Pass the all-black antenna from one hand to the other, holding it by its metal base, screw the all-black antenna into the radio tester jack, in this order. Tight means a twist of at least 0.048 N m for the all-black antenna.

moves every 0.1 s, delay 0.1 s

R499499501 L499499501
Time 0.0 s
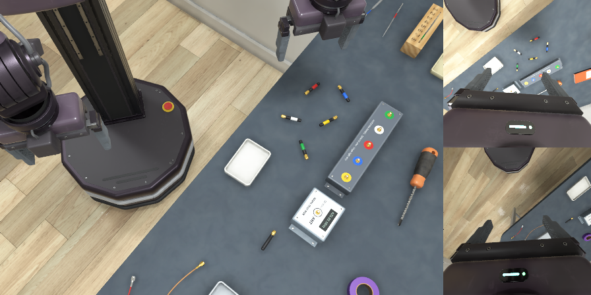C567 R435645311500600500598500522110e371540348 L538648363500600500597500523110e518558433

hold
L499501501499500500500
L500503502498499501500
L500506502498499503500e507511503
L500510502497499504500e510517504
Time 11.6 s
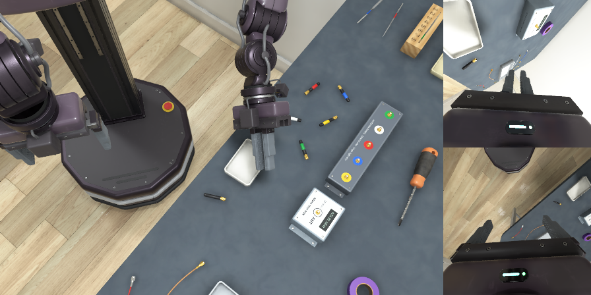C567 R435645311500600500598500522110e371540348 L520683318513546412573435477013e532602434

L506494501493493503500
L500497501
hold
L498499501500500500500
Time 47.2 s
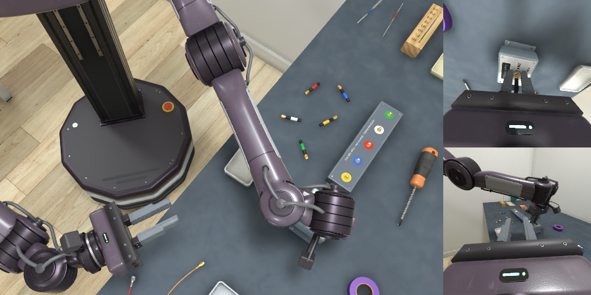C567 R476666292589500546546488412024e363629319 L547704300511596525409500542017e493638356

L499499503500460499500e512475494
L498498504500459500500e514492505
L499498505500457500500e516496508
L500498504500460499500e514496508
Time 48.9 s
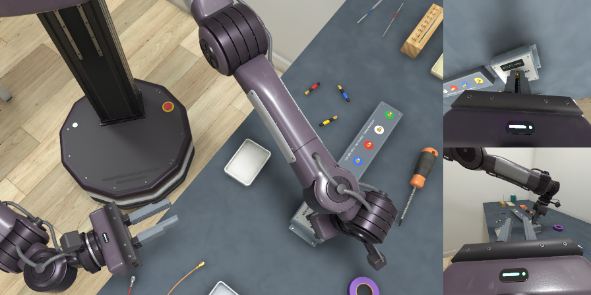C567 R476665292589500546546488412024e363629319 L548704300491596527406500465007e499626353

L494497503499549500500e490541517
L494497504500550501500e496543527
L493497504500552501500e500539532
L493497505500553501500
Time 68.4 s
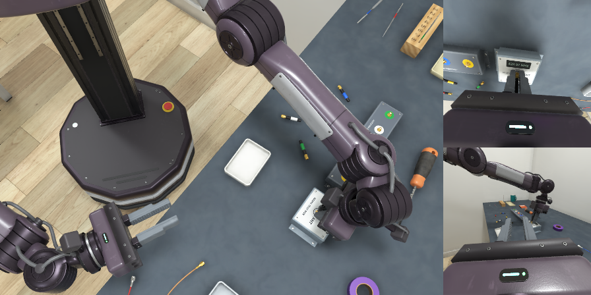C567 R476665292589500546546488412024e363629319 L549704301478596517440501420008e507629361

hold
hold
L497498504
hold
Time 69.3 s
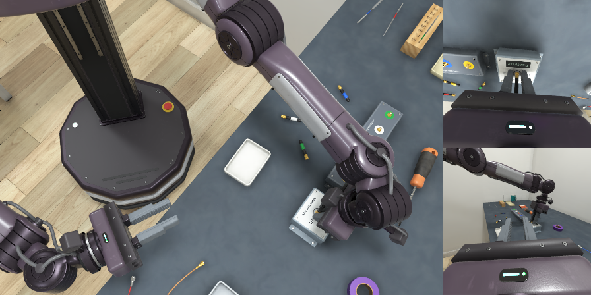C567 R476666292589500546546488412024e363629319 L549704301478596517441500420018e507629360

L497498504499458500500
L497498505500450500500
L497498506500446500500
L496498504500445500500
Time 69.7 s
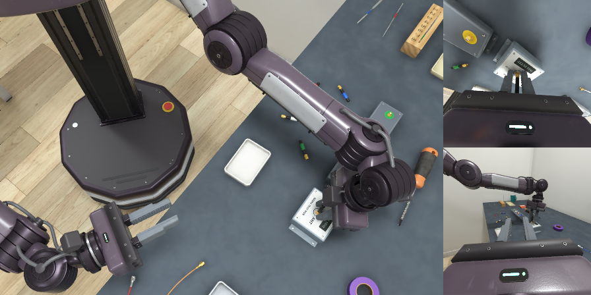C567 R476666292589500546546488412024e363629319 L549704302472596499504500400018e501642365

L496499503500445500500
L497499503500446500500
L498499503501446500500
L497499502501446500500
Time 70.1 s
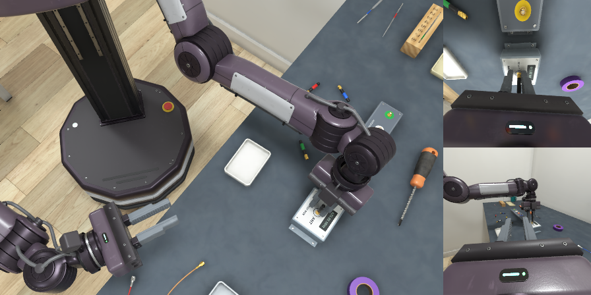C567 R476665292589500546546488412024e363629319 L548704303482596478578500437018e487657370

L496499501500446500500
L496499501500447500500
L497499501500455500500e496507510
L497499500500466500482
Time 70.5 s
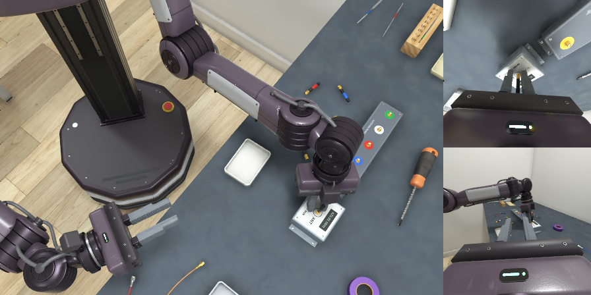C567 R476665292589500546546488412024e363629319 L547704304503596472599500513018e478665377

L498499500500481500500
hold
hold
L499499501500500500500
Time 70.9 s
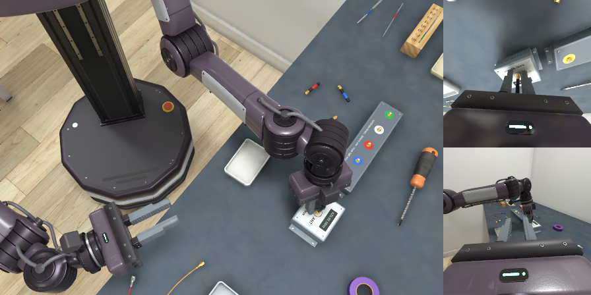C567 R476666292589500546546488412024e363629319 L546704303510596474593500537015e478666379

hold
hold
L497498501
hold
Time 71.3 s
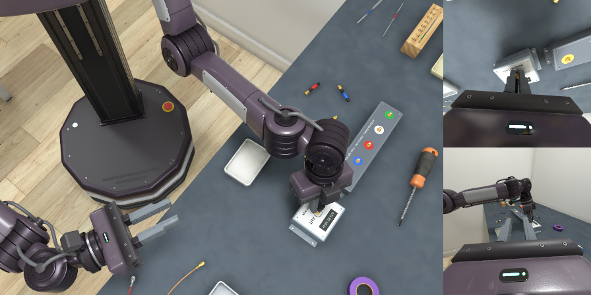C567 R476665292589500546546488412024e363629319 L547704304510596474593500537007e478666379

hold
hold
L497498500500514500500
L498498500500528500500
L499498500500540500500
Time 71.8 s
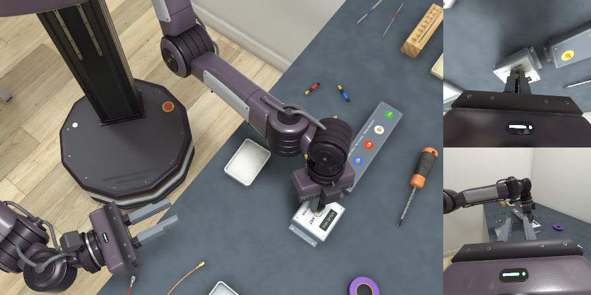C567 R476665292589500546546488412024e363629319 L547704304507596473597500524007e478666379

L499498499500548500500
L498498498500551500500
L497498498500551500500
L496499497499544500500
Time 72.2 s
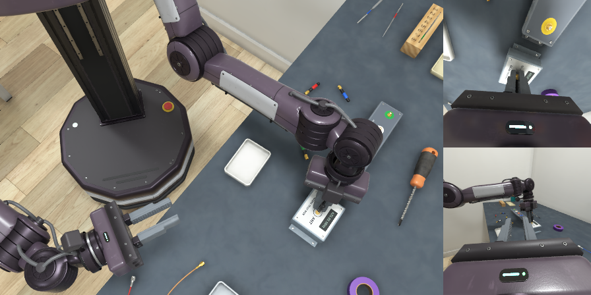C567 R476665293589500546546488412024e363629319 L549704304488596476590500456005e482661373

L493499496499536501500
L493498495499531501500
L493498495499522501500
hold
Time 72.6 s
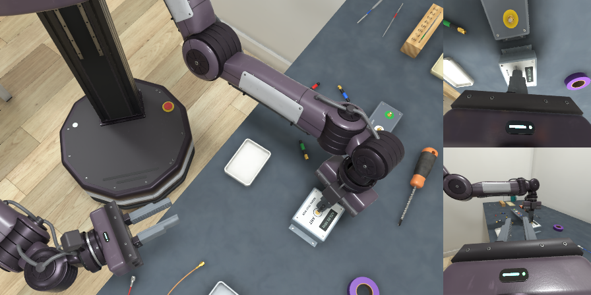C567 R476665293589500546546488412024e363629319 L550704304478596485560501420000e490655369

L491498496498503501500
hold
L498498501500500500500
L498498502
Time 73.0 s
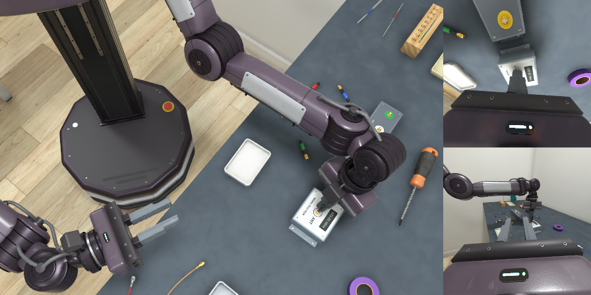C567 R476665292589500546546488412024e363629319 L550704304478597486554501416000e491654369

hold
L497498499
L498498500
hold
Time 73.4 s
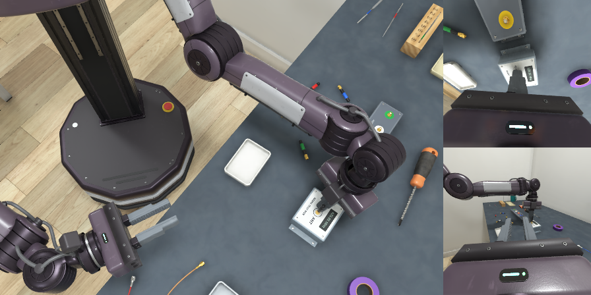C567 R476665292589500546546488412024e363629319 L550704304478597487554501416000e492654369

L502493503
L506487506500500500540
L508478507
L506470506
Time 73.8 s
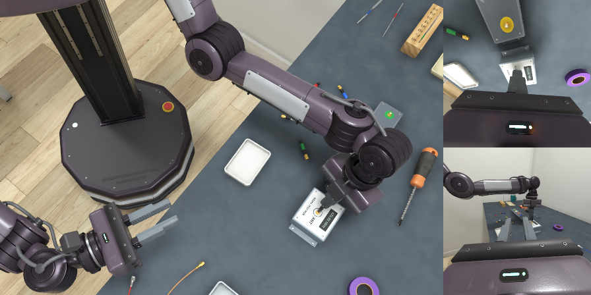C567 R476666292589500546546488412024e363629319 L552700306478597487554501416000e492653369

R497498501 L504466504
L504467504
R498499501 L503472504
L502479504
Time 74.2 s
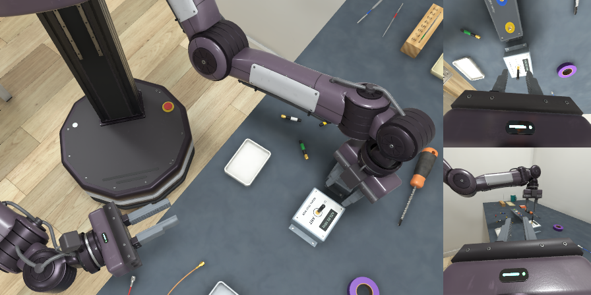C567 R476665292589500546546488412024e363629319 L555686307478597487554501416040e494650367

L501488502
L500495501
hold
hold
hold
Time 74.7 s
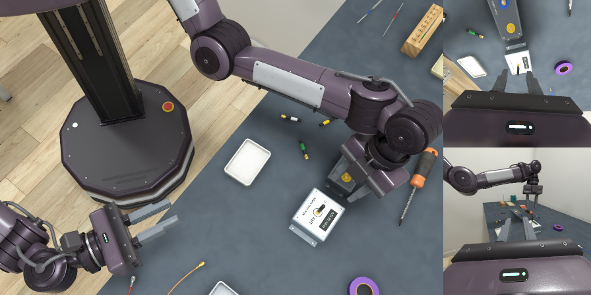C567 R476666292589500546546488412024e363629319 L556683308478597487554501416040e495649366

hold
hold
L498499502
hold
L498499501
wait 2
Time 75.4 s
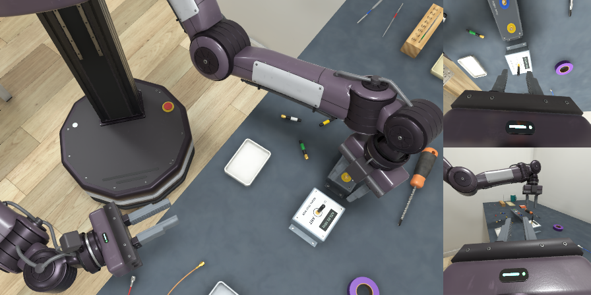C567 R476666292589500546546488412024e363629319 L556683308477597487554501416040e495649366

hold
hold
hold
hold
